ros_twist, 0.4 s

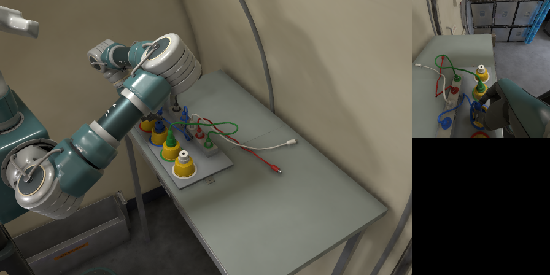R 441 28 116, 59 -3 -81, -42 -87 -27, 1, tips 15 35 124, 16 59 126, 6 45 63, -10 43 56, -22 37 54. Base. Camera -13 -707 794, 49 56 -67, 75 -66 0

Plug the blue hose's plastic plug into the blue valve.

twist: {linear: {x: 0.001, y: -0.002, z: 0.000}, angular: {x: 0.18, y: 0.03, z: 0.00}}
gripper: {position: 0.000}
thumb: {thumb_x: 0.000, thumb_y: 0.000, thumb_z: 0.000}
index: {index_x: 0.000, index_y: 0.000, index_z: 0.000}
middle: {middle_x: 0.000, middle_y: 0.000, middle_z: 0.000}
ring: {ring_x: 0.000, ring_y: 0.000, ring_z: 0.000}
little: {little_x: 0.000, little_y: 0.000, little_z: 0.000}
cmd_vel: {linear: {x: 0.000, y: 0.000}, angular: {z: 0.000}}
